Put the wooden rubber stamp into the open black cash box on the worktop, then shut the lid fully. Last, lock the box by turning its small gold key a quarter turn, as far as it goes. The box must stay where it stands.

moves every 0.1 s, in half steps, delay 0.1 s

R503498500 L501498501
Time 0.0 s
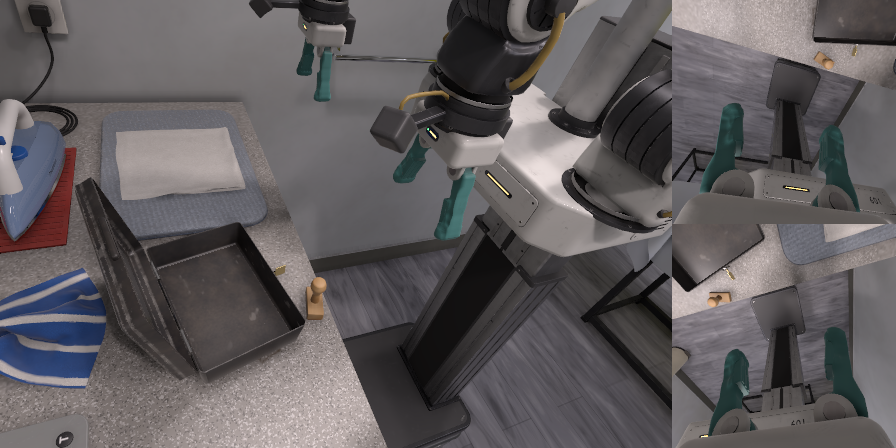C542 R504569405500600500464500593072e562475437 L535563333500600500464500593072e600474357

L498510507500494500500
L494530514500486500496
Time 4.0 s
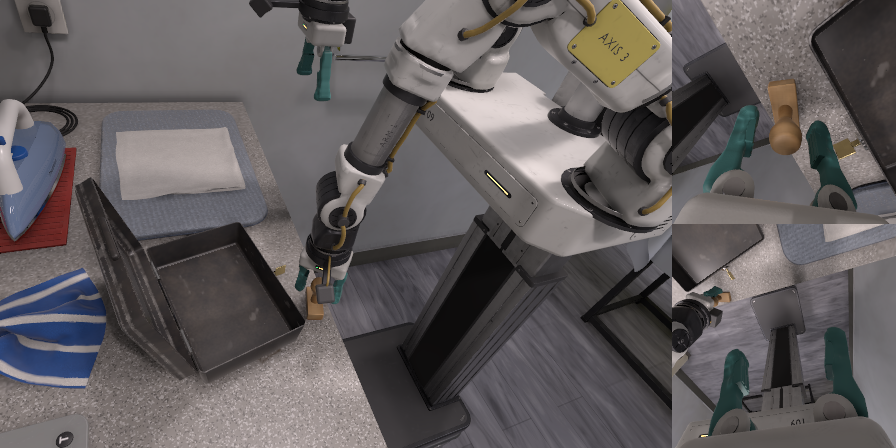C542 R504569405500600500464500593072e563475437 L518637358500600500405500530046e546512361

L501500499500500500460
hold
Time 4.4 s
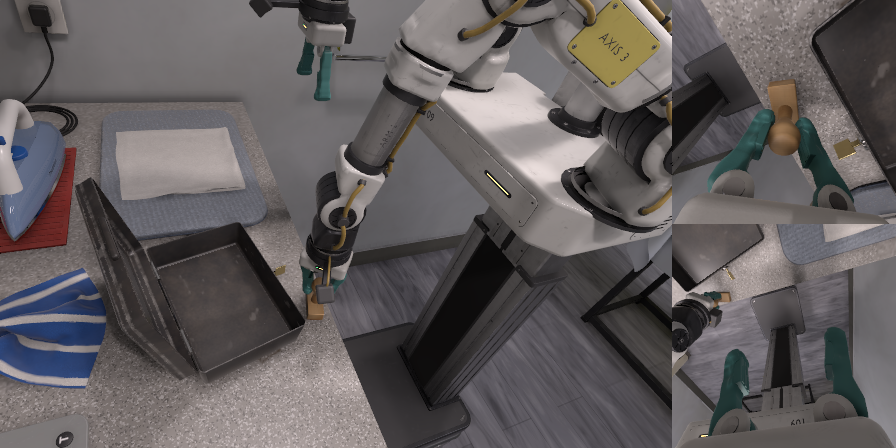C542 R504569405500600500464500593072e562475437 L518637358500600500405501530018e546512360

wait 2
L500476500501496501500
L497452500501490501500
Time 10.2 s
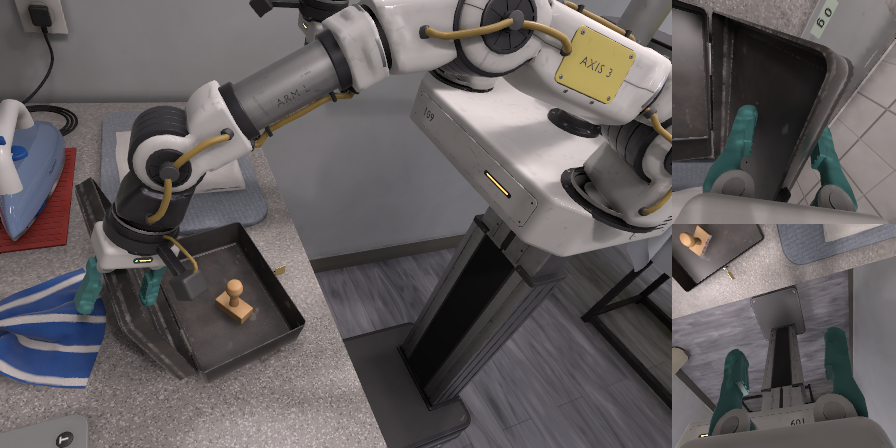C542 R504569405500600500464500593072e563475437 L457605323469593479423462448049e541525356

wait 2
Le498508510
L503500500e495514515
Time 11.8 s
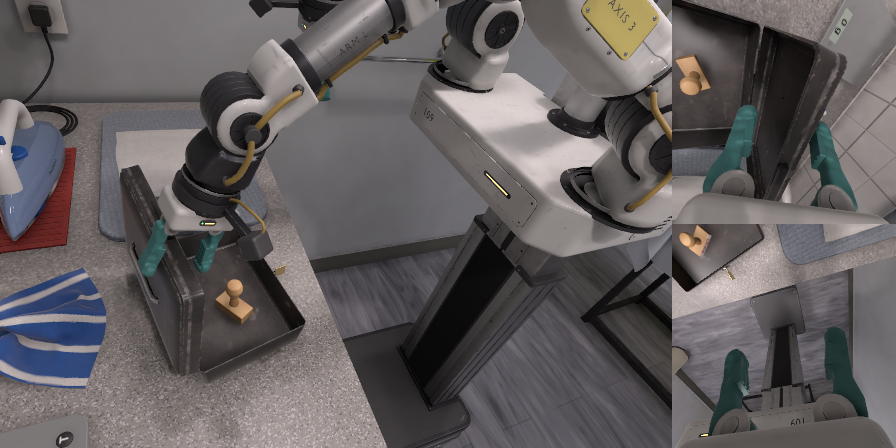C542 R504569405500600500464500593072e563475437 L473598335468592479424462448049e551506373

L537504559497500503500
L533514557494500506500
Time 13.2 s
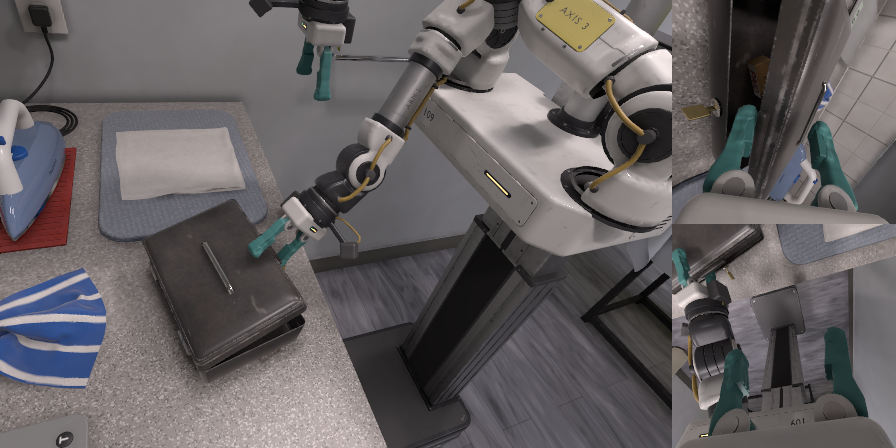C542 R504569405500600500464500593072e562475437 L495622360438566458445425463049e565526410

L514526506499500501500
L510524504499500501500e498518504
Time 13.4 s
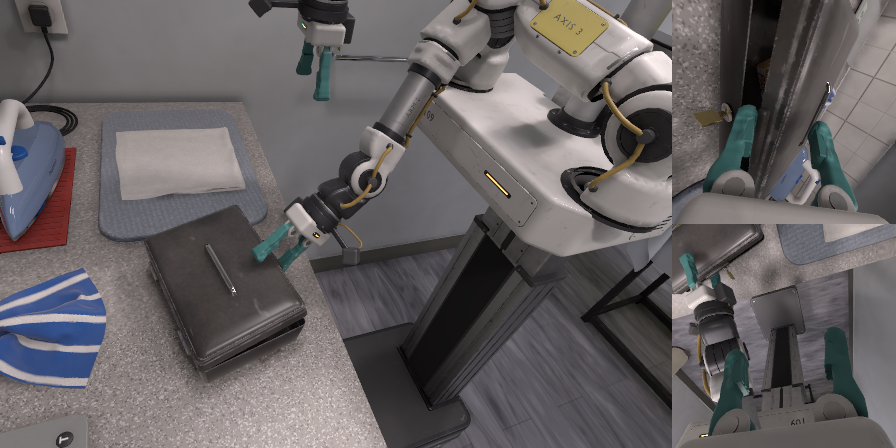C542 R504569405500600500464500593072e562475437 L496625360437565457446424464049e565529411

L510520504e492516497
L508518503e493506496
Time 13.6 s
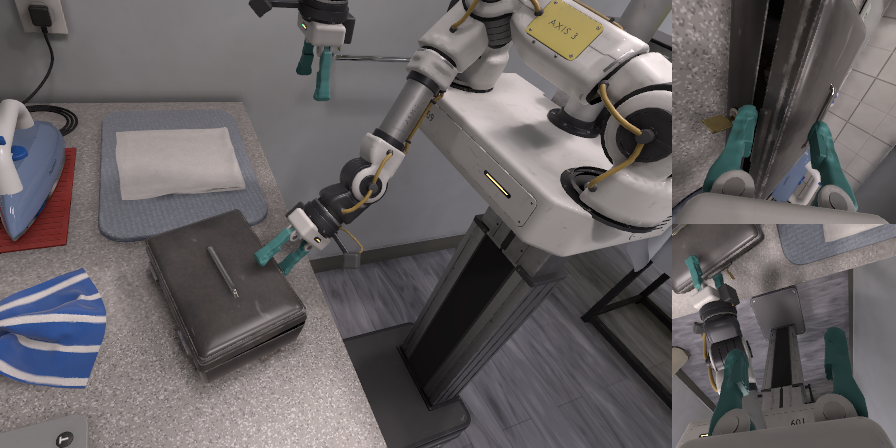C542 R504569405500600500464500593072e562475437 L497628361437564457447423464049e565530411

L507514502e493504496
L507510502e492506494
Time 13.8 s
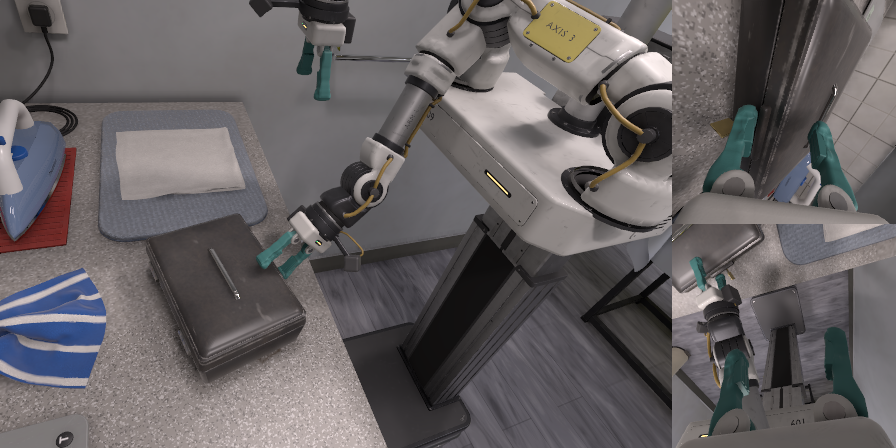C542 R504569405500600500464500593072e563475437 L498630361437564457447423464049e564531411

Le497500497
L503500500
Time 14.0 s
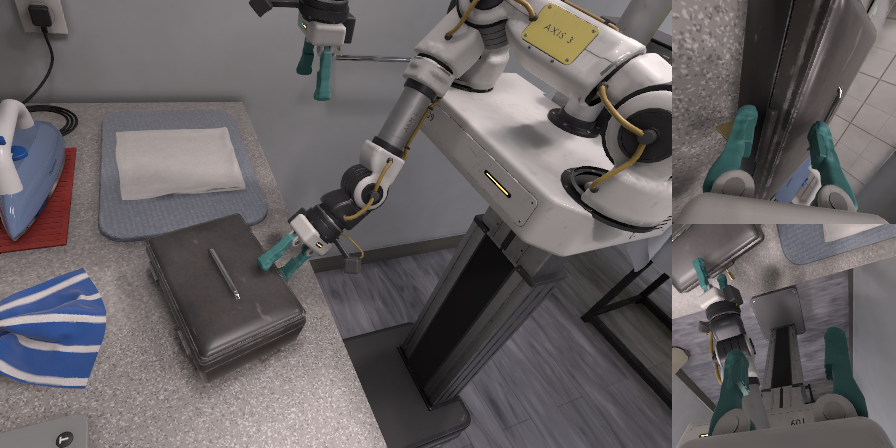C542 R504569405500600500464500593072e562475437 L498631361437564457447423464049e563531410

hold
hold
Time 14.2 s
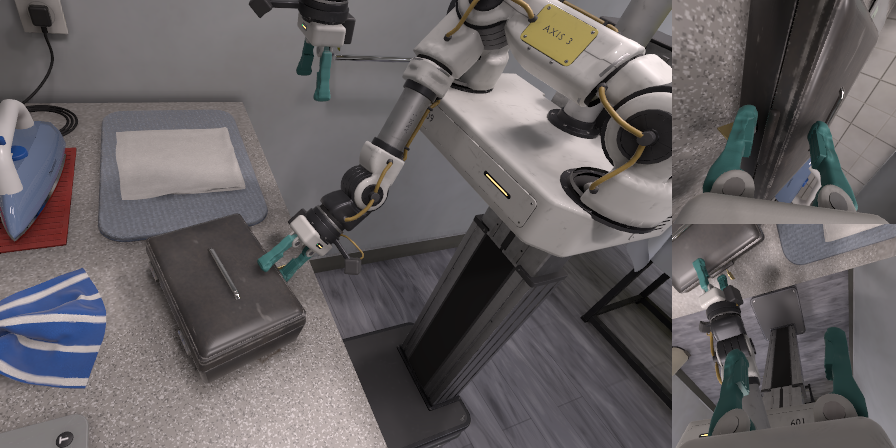C542 R504569405500600500464500593072e563475437 L498631361437564457447423464049e564531410

L511494506494504497500e503496503
L520492512490512493497
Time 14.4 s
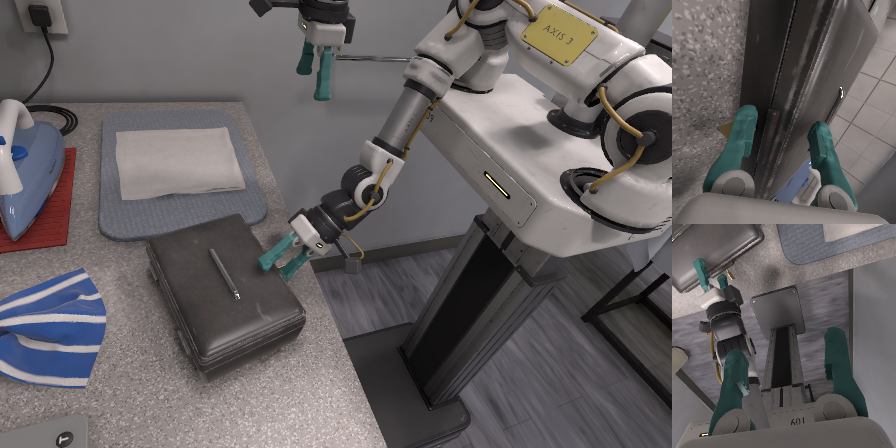C542 R504569405500600500464500593072e563475437 L498631361437564457446423464049e564531411

L526490519482520487500e513486507
L529494519475528482493e514484506
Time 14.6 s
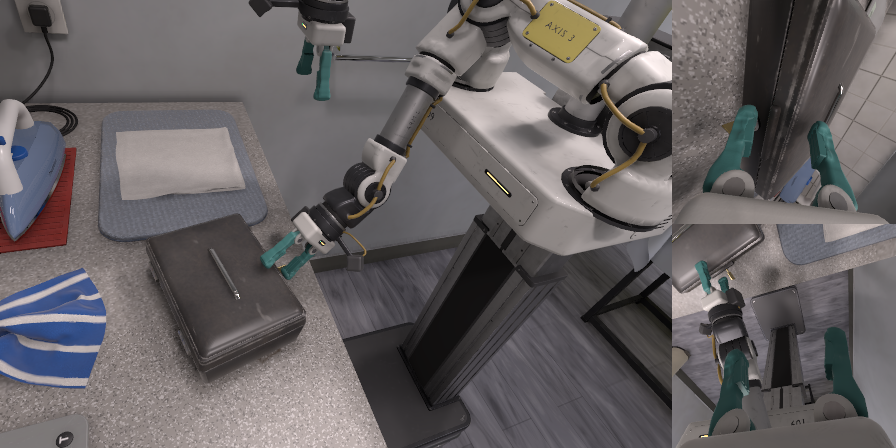C542 R504569405500600500464500593072e562474437 L500630363437565457442424471049e565529411

L522498517471534478500e507490502
L515504516468536475496e503494500
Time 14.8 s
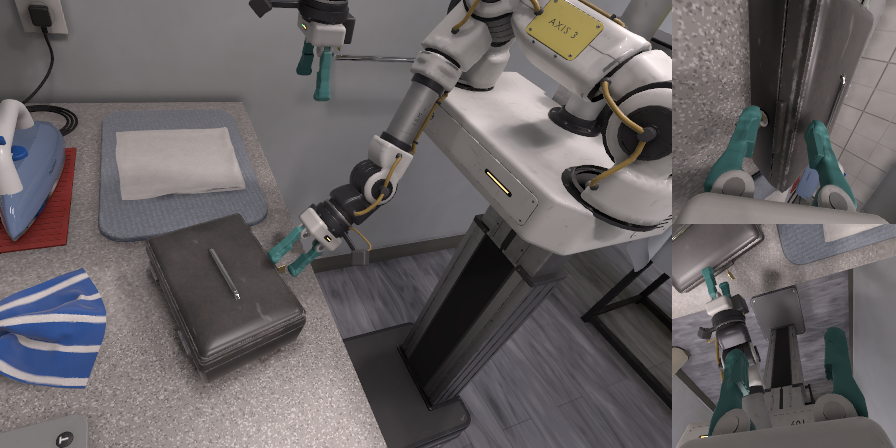C542 R504569405500600500464500593072e562475437 L503629365437565458434426485042e566527412

L508506514465538475500e499498499
L507508513465540475496e497498497
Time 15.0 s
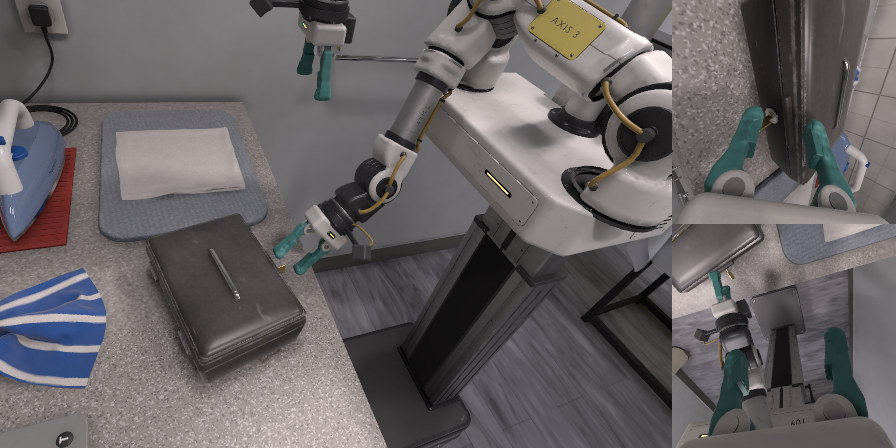C542 R504569405500600500464500593072e562475437 L504630367437566459427432502038e566527412

L507508513465540475500e499498499
L508508514465538475495e504504504
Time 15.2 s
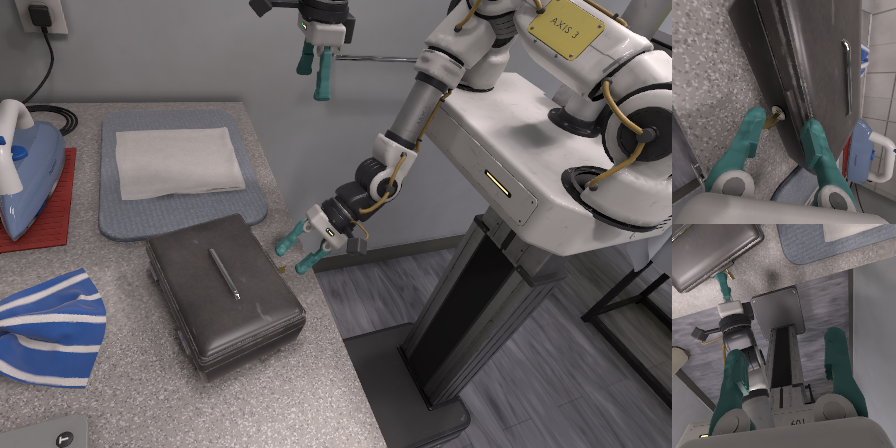C542 R504569405500600500464500593072e562475437 L504631368437566459423440521034e566527412

L507508513464538474500e506504506
L508510512464540474497e503502503
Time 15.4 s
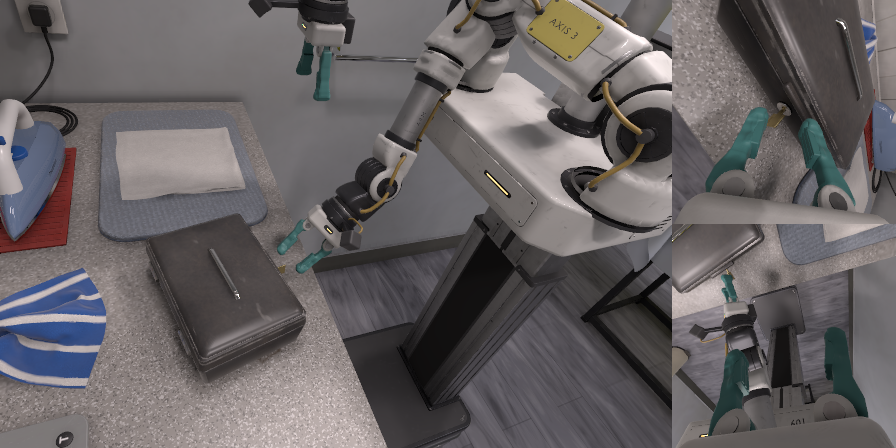C542 R504569405500600500464500593072e562475437 L505632370437567460422451539029e567528412

L504510510467540474500e493504496
L503510509467540474497e492502494
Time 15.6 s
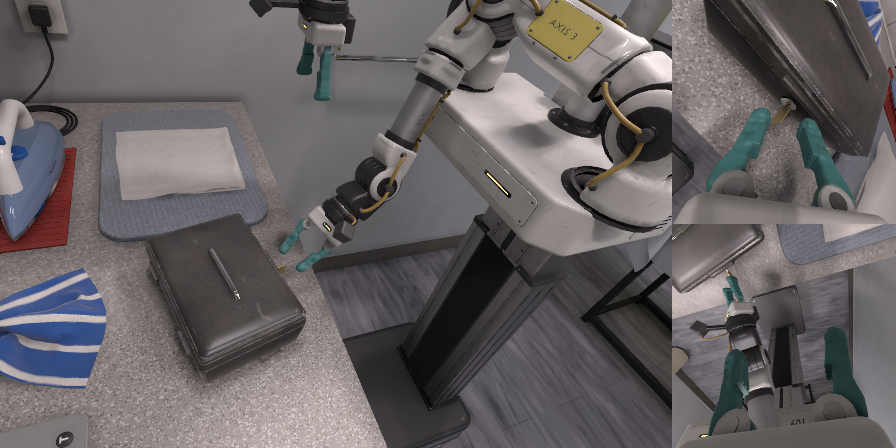C542 R504569405500600500464500593072e562475437 L505633371438568460425464555026e566528412

L498514504465538475500e485506490
L494516500467536477500e489514494
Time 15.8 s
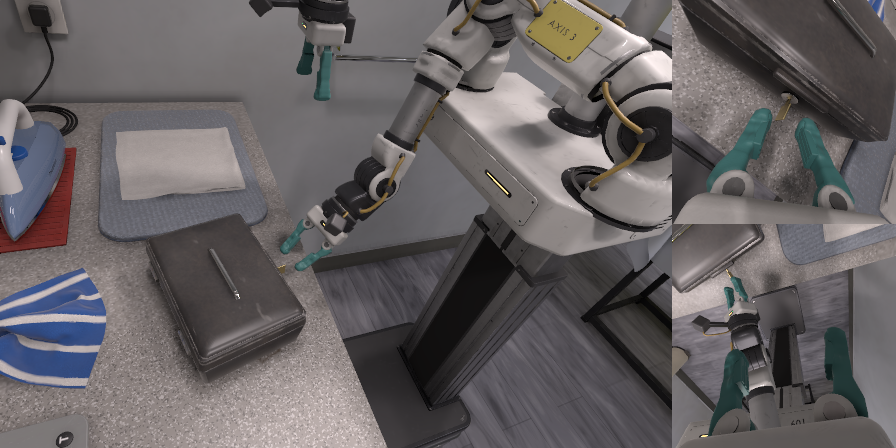C542 R504569405500600500464500593072e562475437 L505635372439569460431478569023e565529411

L490516493474528481500e494522500
L487518490481522485497e497526503
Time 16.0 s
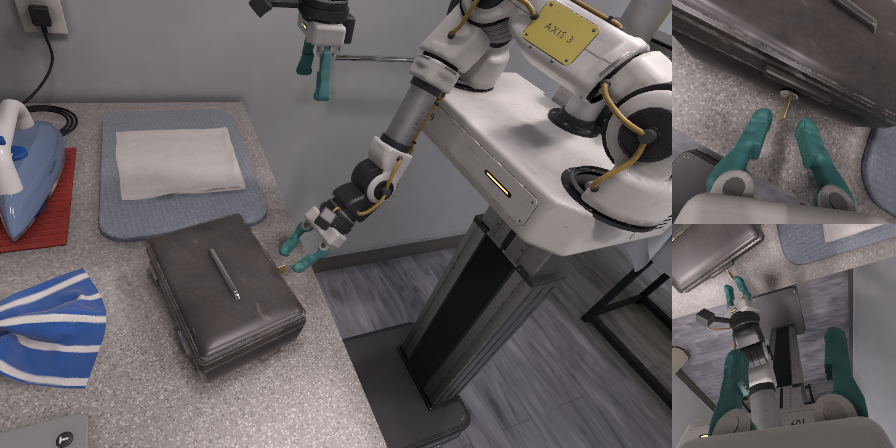C542 R504569405500600500464500593072e562475437 L504636372440569460438492578023e565531411

L486518488490512493500e493522498
L489516488497504497480
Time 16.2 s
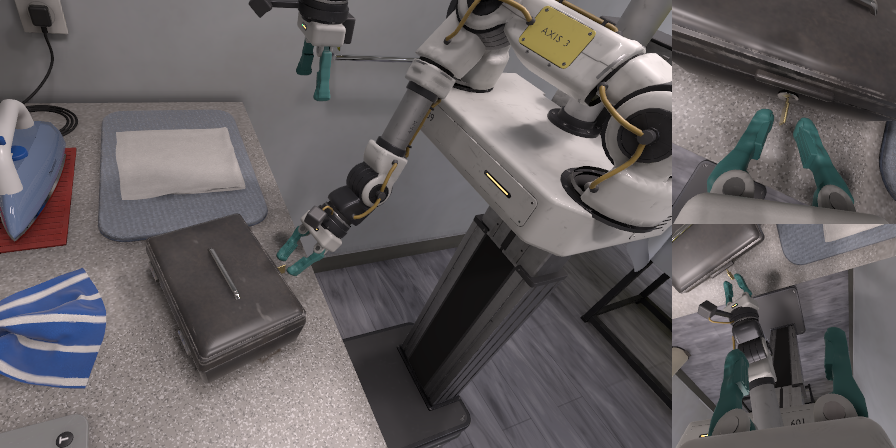C542 R504569405500600500464500593072e562475437 L503638371440569459443499583020e564534411

L495510491
hold
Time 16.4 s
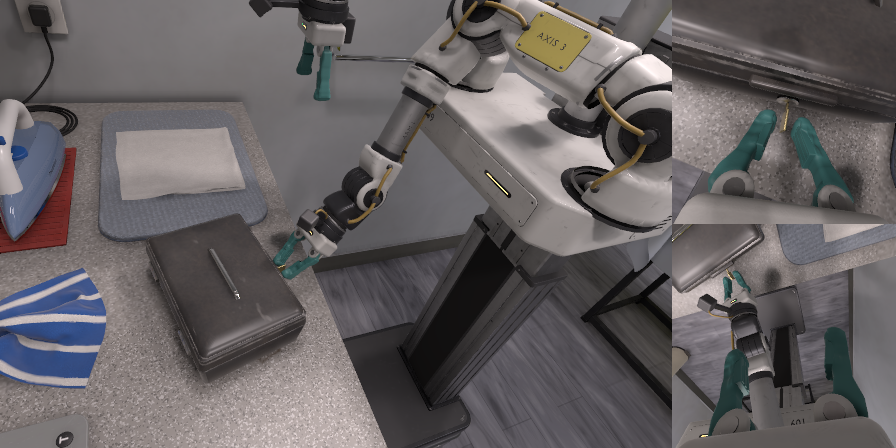C542 R504569405500600500464500593072e562475437 L501640370440569460444500583002e563535411

hold
L501500499500500500500
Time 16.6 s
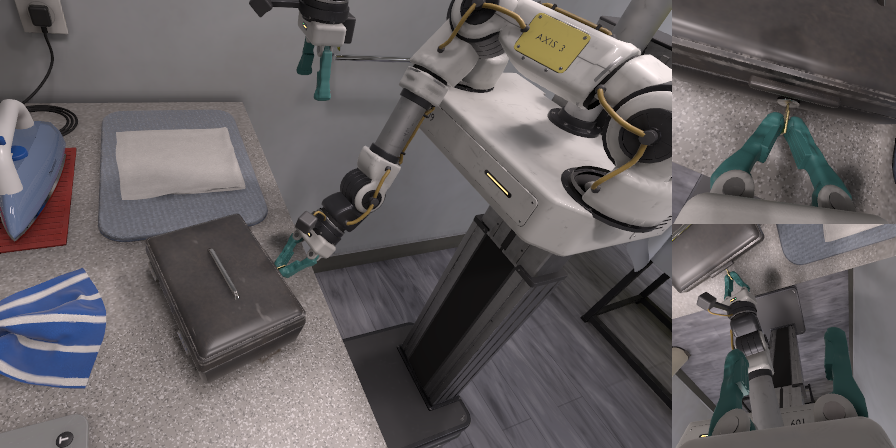C542 R504569405500600500464500593072e562475437 L501640370440569460444500583002e563535411

hold
hold
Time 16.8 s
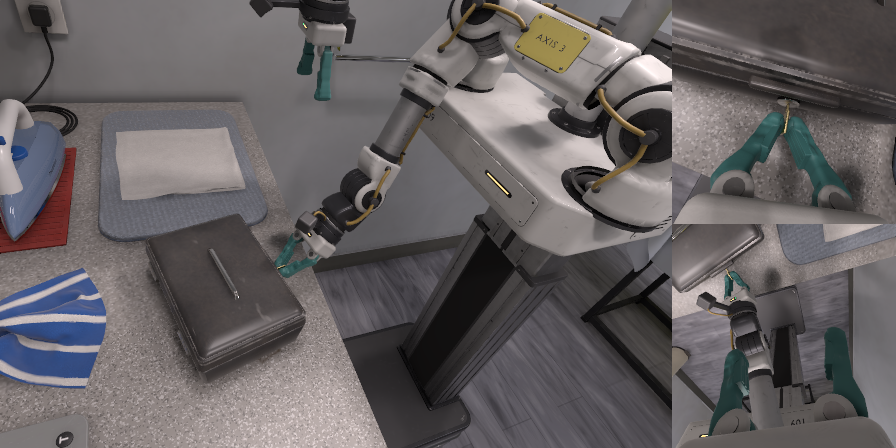C542 R504569405500600500464500593072e562475437 L501640370440569460444500583002e563535411

hold
Le485496487
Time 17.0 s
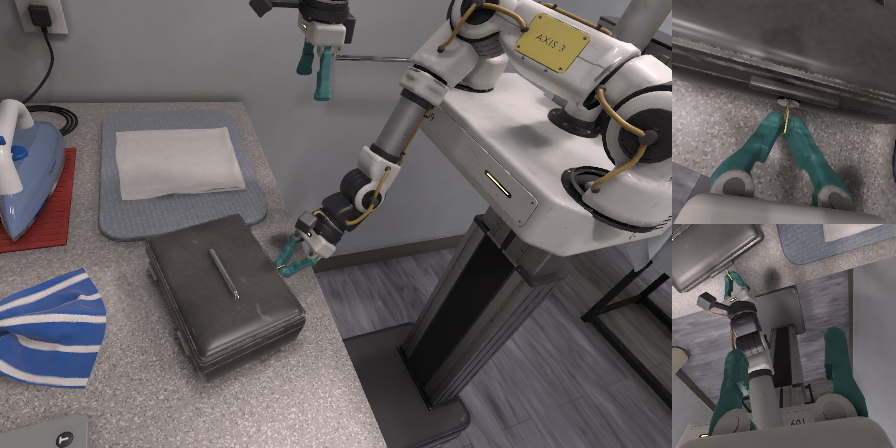C542 R504569405500600500464500593072e562475437 L501640370440569460444500583002e563535411

Le468478467
Le454470449
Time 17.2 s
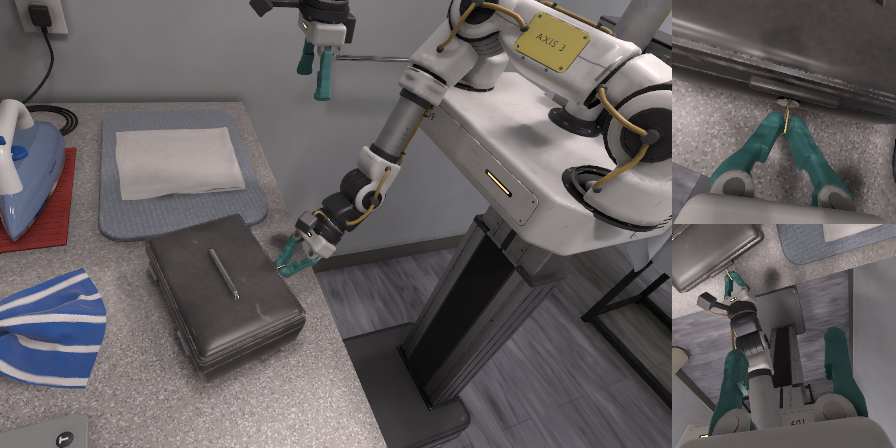C542 R504569405500600500464500593072e562475437 L501640370440569459444500583002e560533408

Le449472438
Le449476432
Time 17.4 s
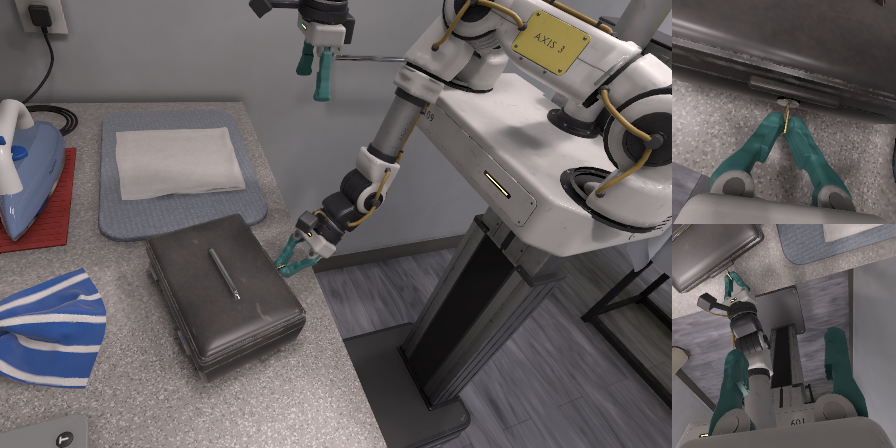C542 R504569405500600500464500593072e562475437 L501640370440569459444500583002e556530402

Le453484431
L500500497497502497500e469492450
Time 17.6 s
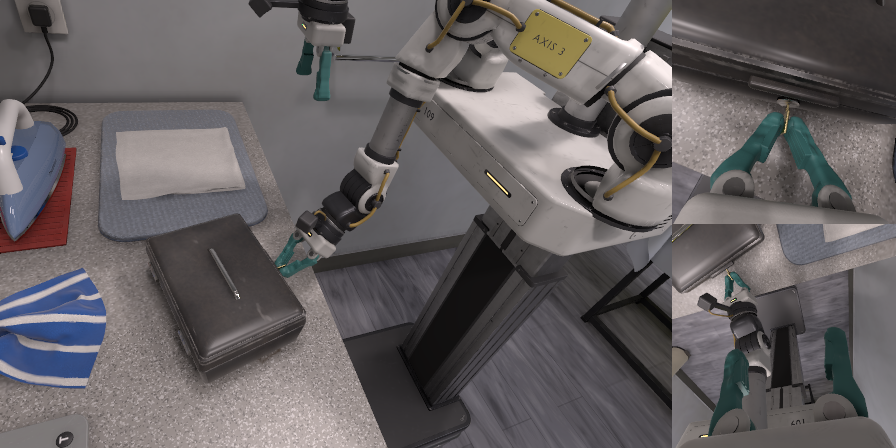C542 R504569405500600500464500593072e562475437 L501640370440569459444500583002e551528396

L499500499493504493500e486498477
L500500497486504488500
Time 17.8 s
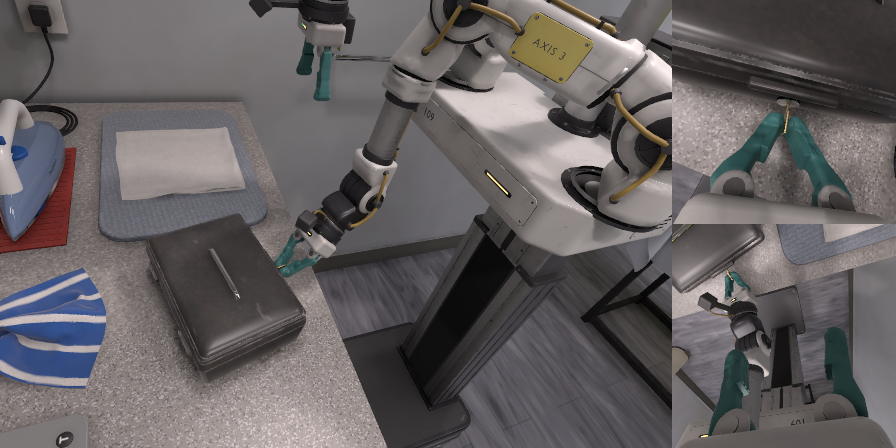C542 R504569405500600500464500593072e562475437 L501640370441569458445504584002e550528393

L501500499479506484500
L501500499475508482500
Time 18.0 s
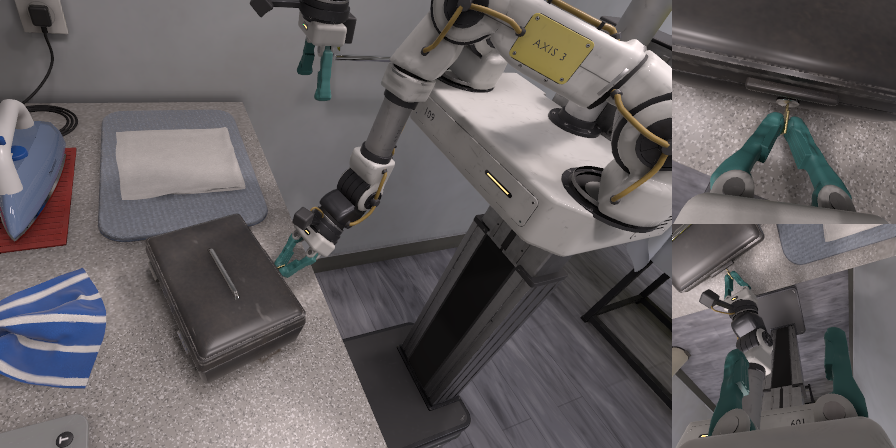C542 R504569405500600500464500593072e562475437 L501640370444569454447512584002e550528394

L501500499474508481500
L501500499474508481500
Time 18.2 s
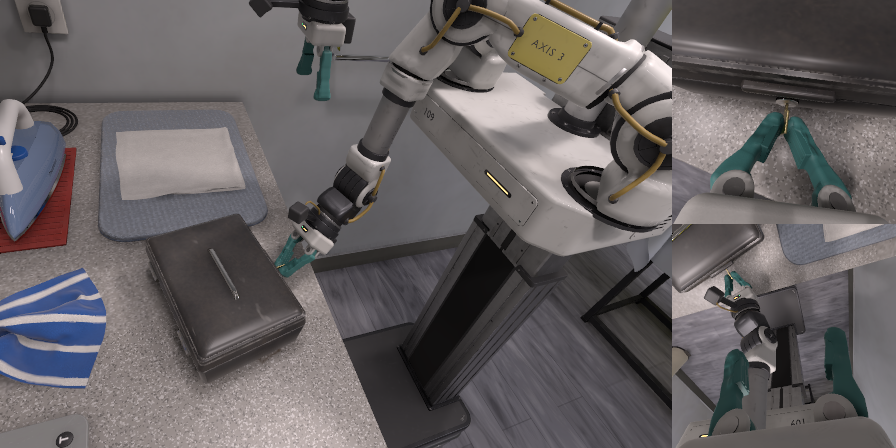C542 R504569405500600500464500593072e562475437 L501640369448568449450524584002e550529395

L501500499475508480500
L501500499474508478500
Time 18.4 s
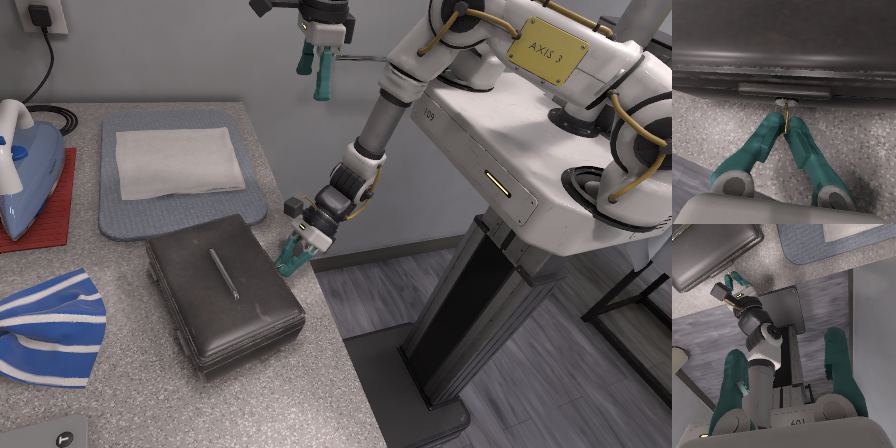C542 R504569405500600500464500593072e562475437 L501640369451567444455535582002e550530395

L501500499474506478500
L501500499474506478500
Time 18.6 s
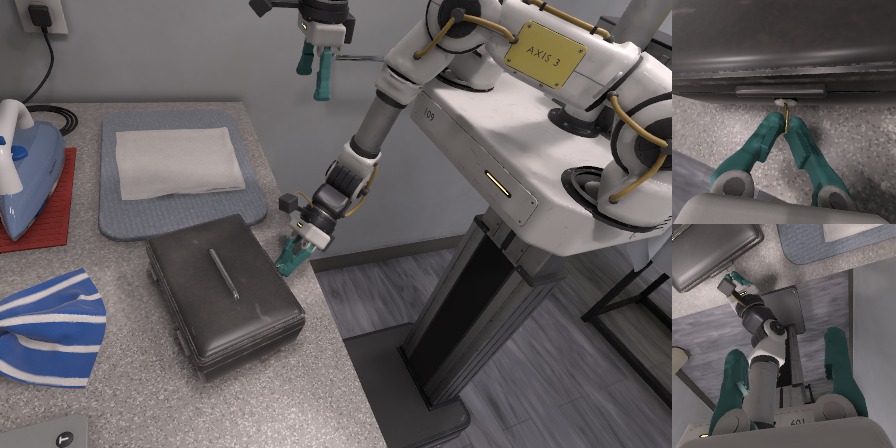C542 R504569405500600500464500593072e562475437 L501640369455565439459546579002e549532394

L500500500475506477500
L501500499475506477500
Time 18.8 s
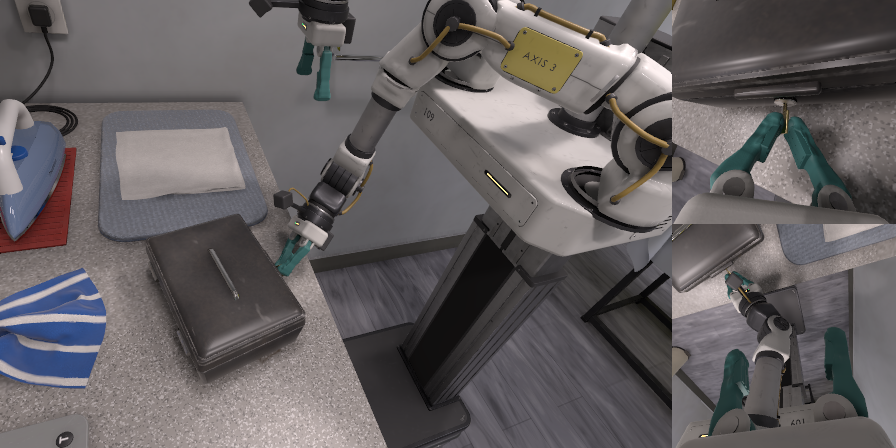C542 R504569405500600500464500593072e562475437 L502640369459563434465556575002e549534393

L501500499476506478500
L501500499475506477500
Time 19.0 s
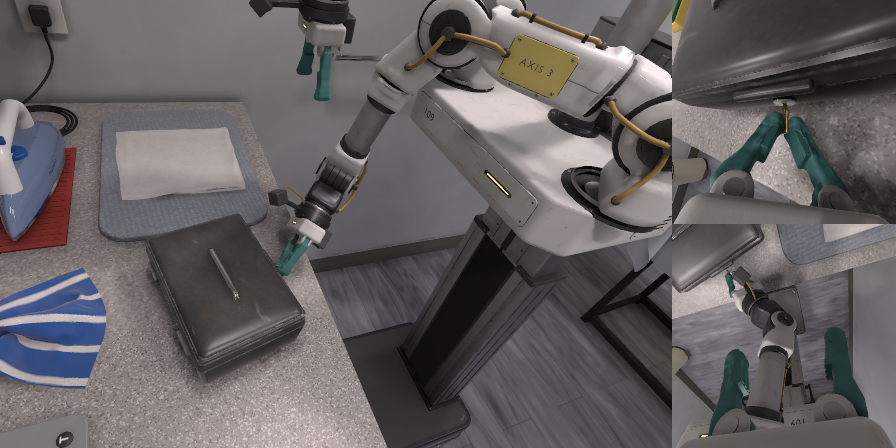C542 R504569405500600500464500593072e562475437 L502640369463560429471565570002e548536393

L501500499475504477500
L501498499477504475500
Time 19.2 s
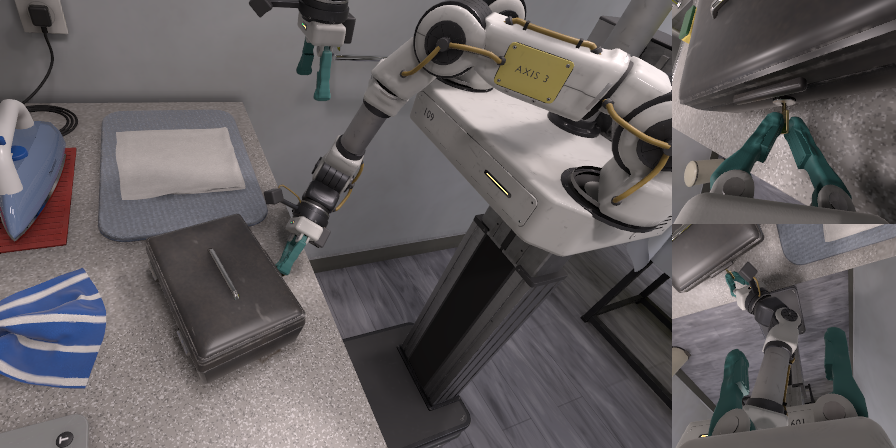C542 R504569405500600500464500593072e562475437 L502640369467556424477573564002e548540392

L501498499477504475500
L501498499477504475500
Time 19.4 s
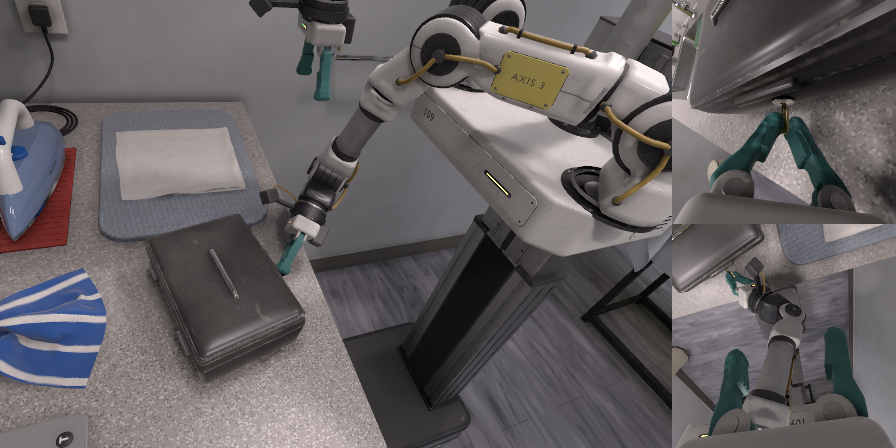C542 R504569405500600500464500593072e562475437 L502640369471552420485580558002e547543392

L501498499475504477500
L501498499475502477500
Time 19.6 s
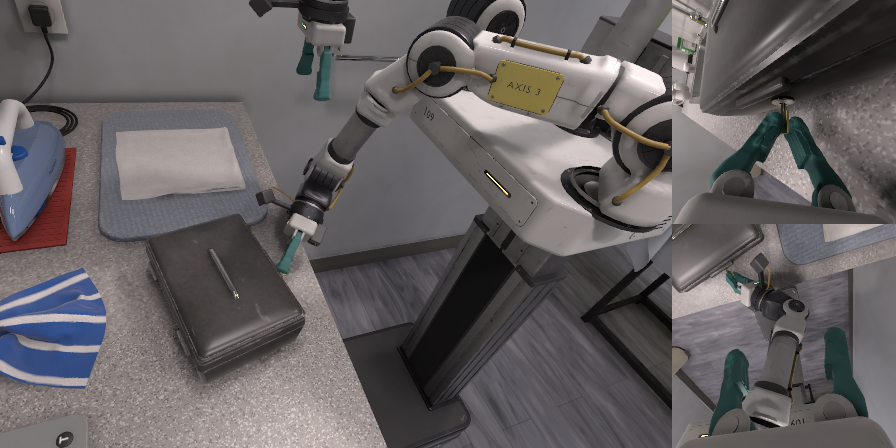C542 R504569405500600500464500593072e562475437 L502640369474547416492586550002e548547392

L501498499477502475500
L501498499478502477500
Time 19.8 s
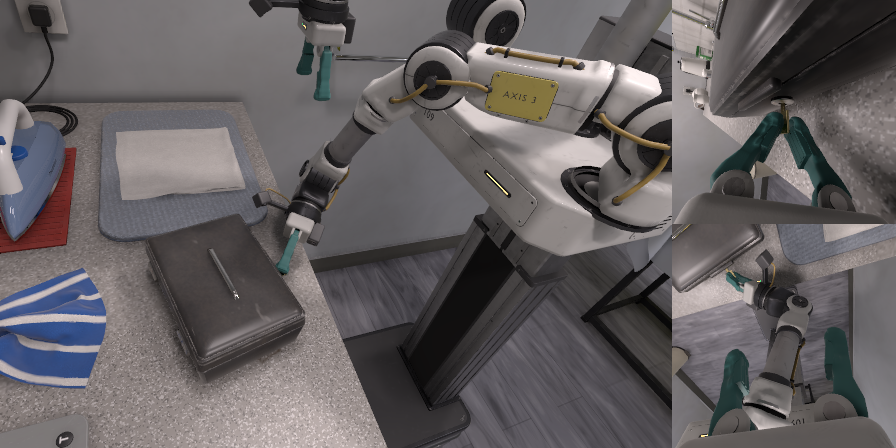C542 R504569405500600500464500593072e562475437 L502640369478541412500590543002e548551392

L501498499478500480500
L501498499479500484500
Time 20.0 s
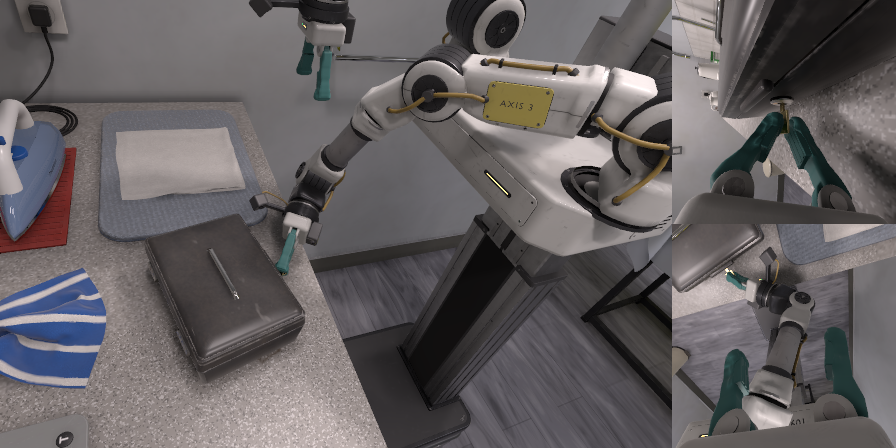C542 R504569405500600500464500593072e562475437 L502640369480536409507593535003e549556392

L501498499482500487500
L501498499489502491500
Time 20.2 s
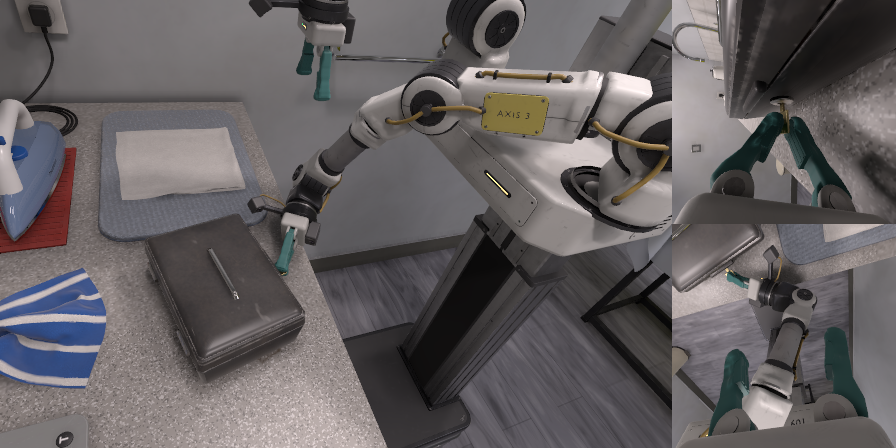C542 R504569405500600500464500593072e562475437 L502640369482530406511595529003e550561392

hold
hold
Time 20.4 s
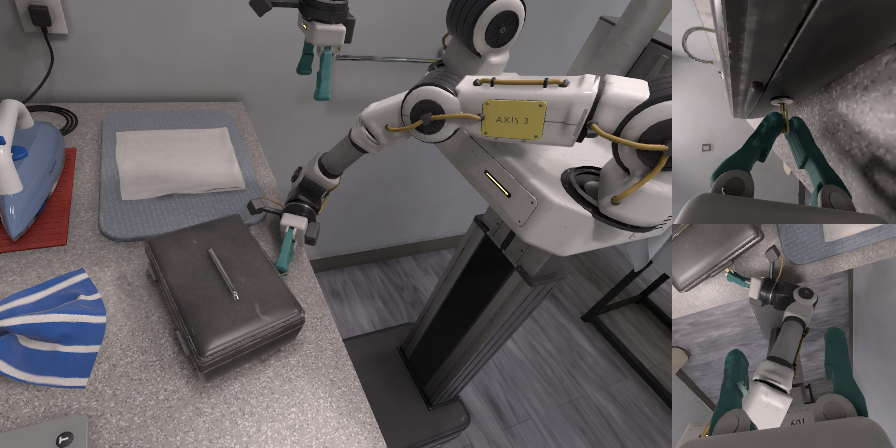C542 R504569405500600500464500593072e562475437 L501640369482529406512596527003e551562392

L501498499500500497500
hold
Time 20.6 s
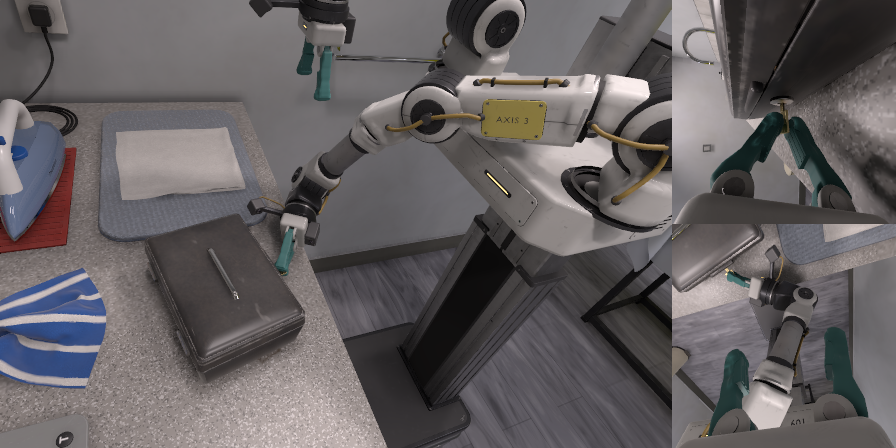C542 R504569405500600500464500593072e562475437 L501640369482529406512596527003e551562392

L501498499501500499514
hold
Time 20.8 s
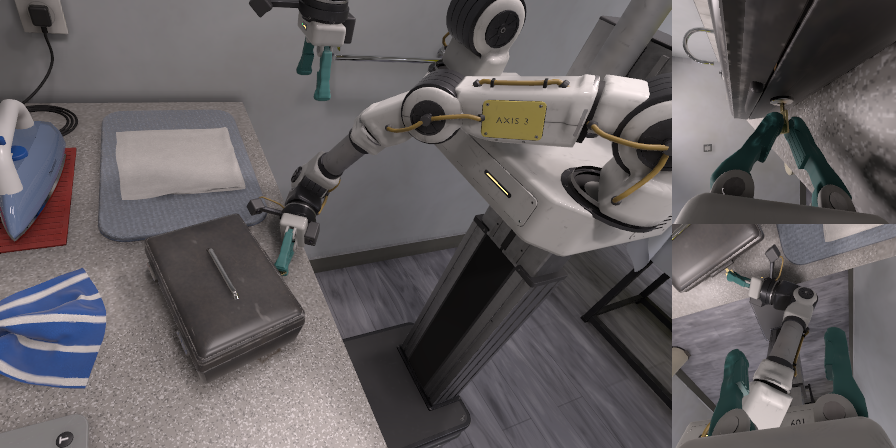C542 R504569405500600500464500593072e562475437 L501640369482529406512596527003e551562392

hold
hold
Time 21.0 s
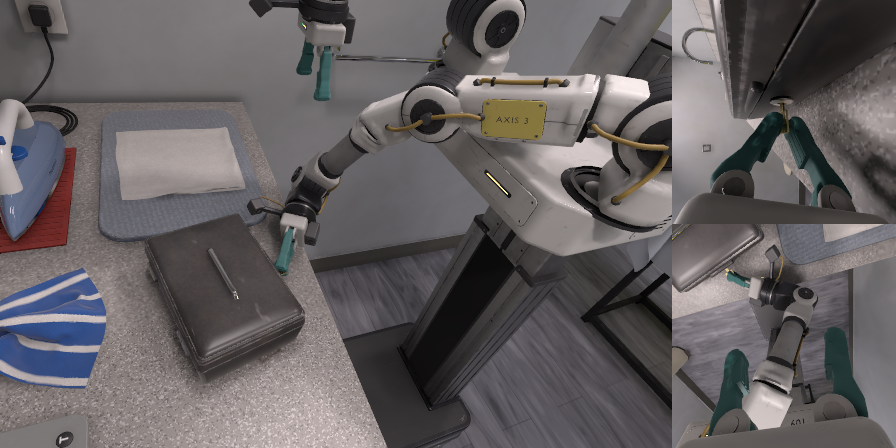C542 R504569405500600500464500593072e562475437 L501640369482529406512596527009e551562392

hold
L504500499
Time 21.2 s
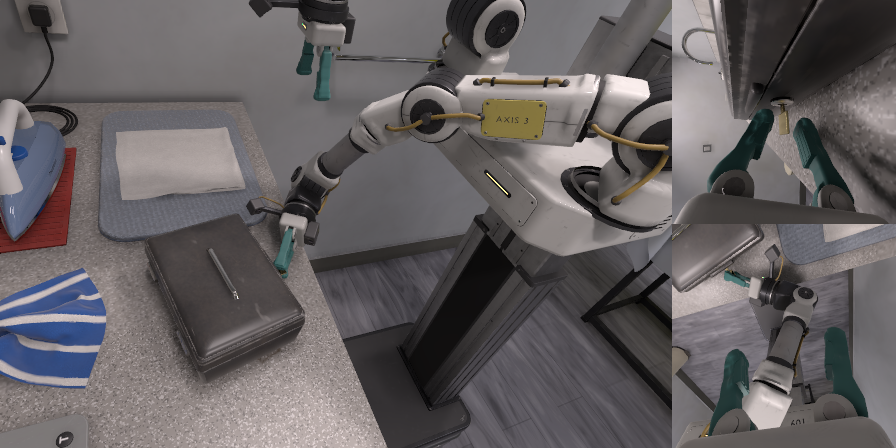C542 R504569405500600500464500593072e562475437 L501640369482529406513595527020e551561392

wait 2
Le495504491
L504496507
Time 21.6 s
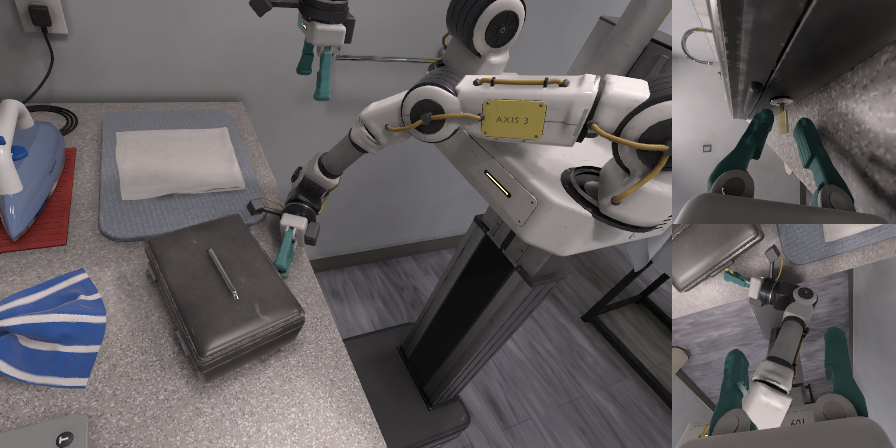C542 R504569405500600500464500593072e562475437 L501640369482529406513595527020e550562391

L508488526
L512474547500500500519
